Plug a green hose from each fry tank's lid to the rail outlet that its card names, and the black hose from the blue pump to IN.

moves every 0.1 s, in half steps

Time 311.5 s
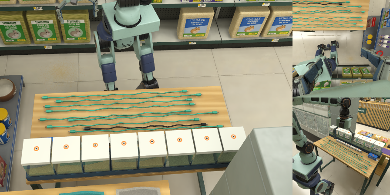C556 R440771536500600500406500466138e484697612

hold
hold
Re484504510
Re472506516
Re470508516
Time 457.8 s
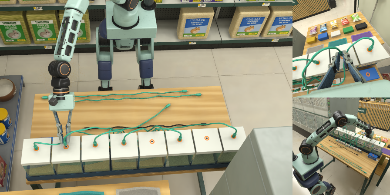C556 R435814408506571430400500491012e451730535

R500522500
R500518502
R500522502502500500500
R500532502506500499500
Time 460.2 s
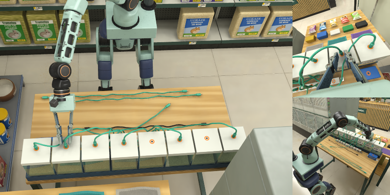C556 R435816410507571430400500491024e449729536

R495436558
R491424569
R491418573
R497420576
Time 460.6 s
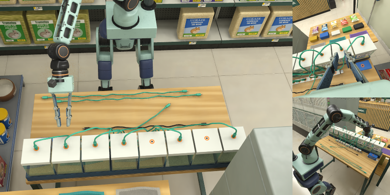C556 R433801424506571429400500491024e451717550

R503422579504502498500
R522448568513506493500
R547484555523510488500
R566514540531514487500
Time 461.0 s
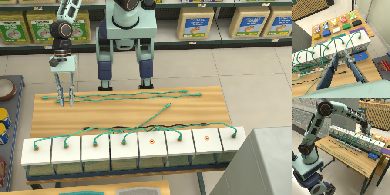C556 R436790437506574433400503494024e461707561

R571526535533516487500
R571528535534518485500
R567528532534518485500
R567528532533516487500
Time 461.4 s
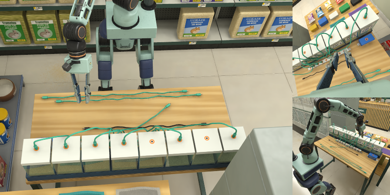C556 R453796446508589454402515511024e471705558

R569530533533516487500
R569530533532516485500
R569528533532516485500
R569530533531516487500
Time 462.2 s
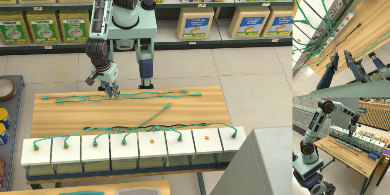C556 R483808460522598496413521544024e477710545

R573540531532516485500
R574544529532516485500
R576552529532516485500
R580562530532518485500
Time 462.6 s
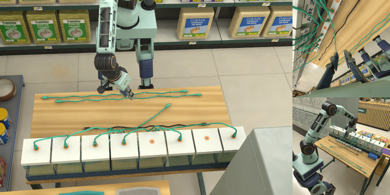C556 R499818467533593515421518559024e479717536

R580568530531516487500
R578572525529516487500
R576576523527516487500
R574578523525514486500
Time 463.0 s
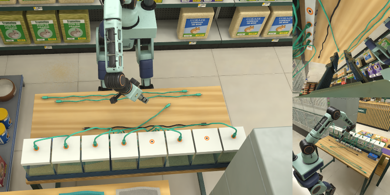C556 R517834472544584531431510571024e480728525

R574578521525514488500
R567572518523514490500
R557562515519512490500
R541544512513508493500
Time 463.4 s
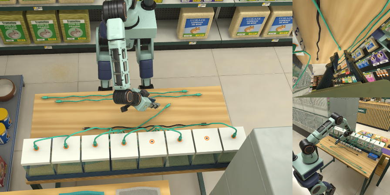C556 R531849477554574541438502579024e482742515

R526526506508506497500
R514514505
R504506502500502498500
R502502500500500498500
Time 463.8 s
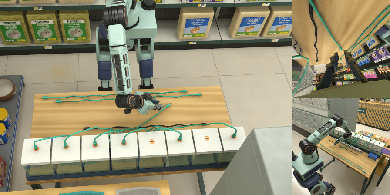C556 R535853478557571542441500581024e483745513

hold
hold
hold
R511510509500498500500
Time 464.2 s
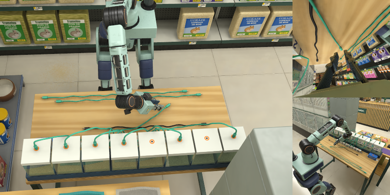C556 R535853478557571542441500580024e483746512

R525520516500496500500
R536532524500492500500
R542538526500490500500
R540540524500492500500
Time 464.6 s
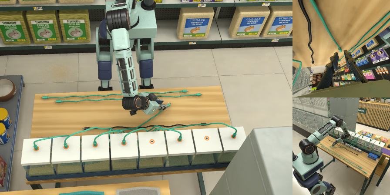C556 R542860482555570545436500577024e487749511

R530538519500494500500
R517530512
R506522503
R500512500
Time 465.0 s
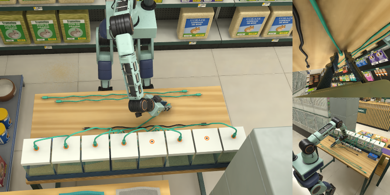C556 R547867485553570547434500575024e490753509

R498506500
R498506500498500502490
R500506500498500502490
R500506500500500500490
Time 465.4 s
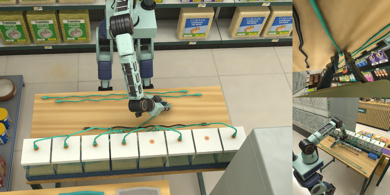C556 R546867485553571547434500575017e490753509

R500504496500500500483
R500504498
hold
hold
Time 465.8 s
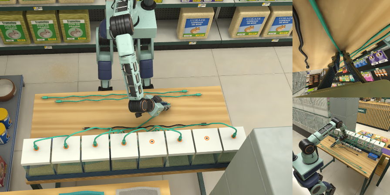C556 R546867485553570547434500575013e490754509

hold
hold
hold
R500482498
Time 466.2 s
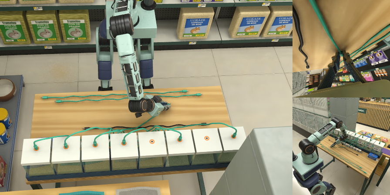C556 R546867485553570547434500575012e490754509

R500458498498500502500
R495430493492496503500
R489414489485490505500
R484418482479484508500
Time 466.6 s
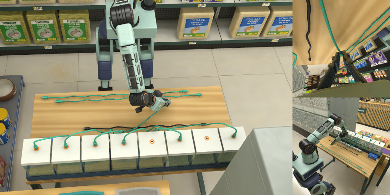C556 R545853483550575544432503573012e490742514

R482432478475480512500
R480440474473478511500
R480442476471478511500
R478440474469478511500
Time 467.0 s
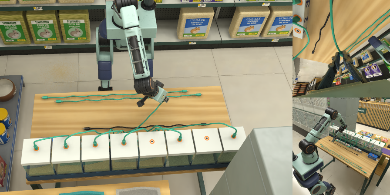C556 R541839478537586534421511560012e493728523

R480440474469478513500
R478442474471480513500
R476442474471480513500
R471446471471478511500
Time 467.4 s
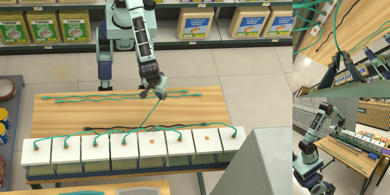C556 R537828473526594520412515546012e496718534

R463448464469478511500
R451454461471478513500
R438460454471480513500
R427470449471480511500
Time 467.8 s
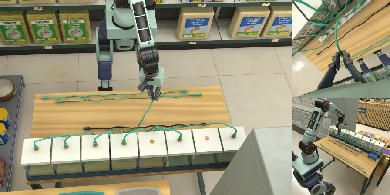C556 R526816464514599499404514525012e495711542

R415476444471480511500
R411482443471482511500
R407488441473482511500
R403490441473482511500
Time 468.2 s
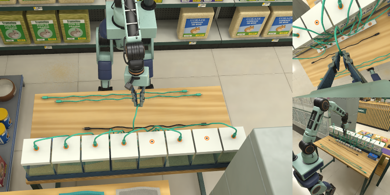C556 R507812452508598480401510508012e490709546

R403492441473484509500
R407492441473484509500
R419498444471484509500
R473522463469488507500
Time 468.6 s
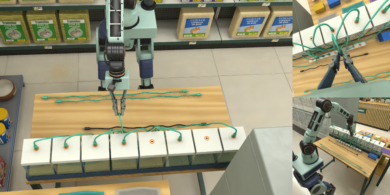C556 R489811441505593464400504496012e483709546

R528544483468494503500
R568558500470498501500
R581568510472500499500
R575584511474500498500
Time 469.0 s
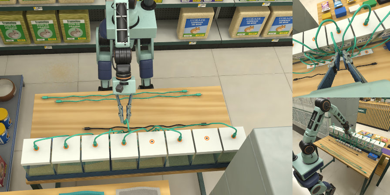C556 R497823438505581442400500491012e488709545

R558592507478500496500
R536586505482500498500
R520572504486500499500
R510548501492500499500e527530466
